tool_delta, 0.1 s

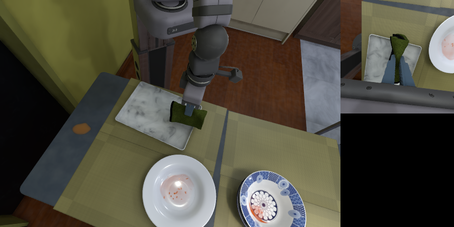R 99 505 292, 1 100 -1, -32 0 -95, 10. Camera 1395, 6 88 48, 100 -7 0

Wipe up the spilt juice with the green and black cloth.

R446504499500499500496
